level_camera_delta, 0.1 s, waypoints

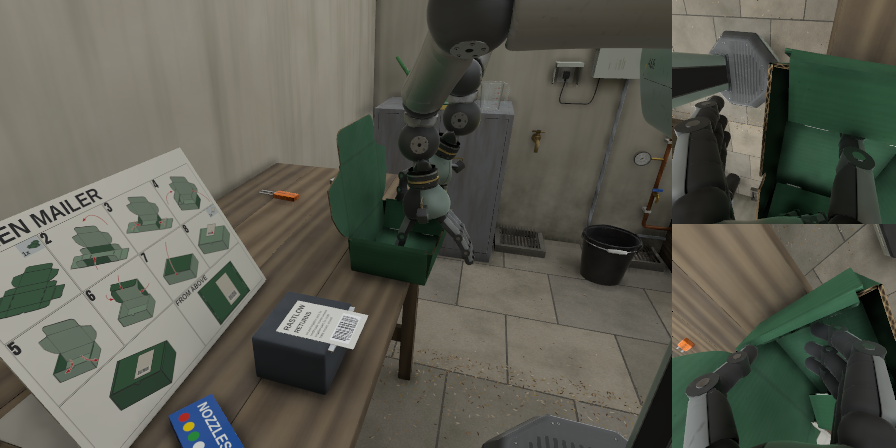R 174 384 909, -36 92 16, 51 34 -79, 54, tips 0 -40 144, 23 38 147, 0 32 146, -23 32 146. L 193 423 750, 17 98 -8, -93 19 32, 126, tips 0 76 145, 23 -74 147, 0 -74 147, -23 -74 147. Base. Camera 460, -1 43 90, 100 1 0

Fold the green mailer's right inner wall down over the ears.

R501509500499498497486t500507500i500494500m500502500r500502500 L494488500500500500500t500500499i500500499m500500500r500500500 B500500500
